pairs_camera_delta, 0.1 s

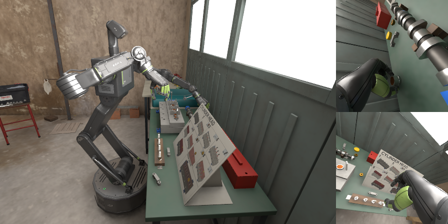R -39 -68 820, -4 91 40, 98 11 -14, 25, tips 15 19 124, 16 74 126, 6 43 74, -10 40 66, -22 39 59. L 315 2 1413, 46 77 44, -26 -35 90, 17, tips 15 -23 124, 15 -67 126, 6 -43 74, -10 -40 66, -21 -39 59. Base. Camera 1403, 3 -91 -40

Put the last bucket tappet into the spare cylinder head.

R: position x=+0 y=+0 z=+0 rotation rx=+0.0 ry=+0.0 rz=+0.1 grip=-1 thumb thumb_x=+0 thumb_y=+0 thumb_z=+0 index index_x=+0 index_y=+0 index_z=+0 middle middle_x=+0 middle_y=+0 middle_z=+0 ring ring_x=+0 ring_y=+0 ring_z=+0 little little_x=+0 little_y=+0 little_z=+0 | L: position x=+0 y=+0 z=+0 grip=-3 thumb thumb_x=-1 thumb_y=+0 thumb_z=+0 index index_x=+0 index_y=+2 index_z=-1 middle middle_x=+0 middle_y=+0 middle_z=+0 ring ring_x=+0 ring_y=+0 ring_z=+0 little little_x=+0 little_y=+0 little_z=+0 | base forward=+0 left=+0 turn_left=+0.0
